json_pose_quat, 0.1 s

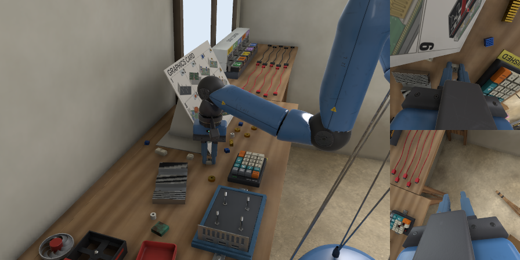R 411 -398 191, 50 -27 -82, -48 -88 0, 28. L 398 327 16, 0 0 -100, -70 -71 0, 17. Base. Camera -238 895 564, 69 -56 -47, -63 -78 0
{"right": {"position": [0.411, -0.398, 0.191], "rotation": [0.073, 0.926, -0.235, 0.287], "gripper": 0.028}, "left": {"position": [0.398, 0.327, 0.016], "rotation": [0.002, -0.925, 0.381, 0.000], "gripper": 0.017}, "base": [0.000, 0.000, 0.000]}

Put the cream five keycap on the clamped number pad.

{"left": {"position": [0.398, 0.326, 0.030], "rotation": [0.000, -0.926, 0.379, 0.001], "gripper": 0.012}}
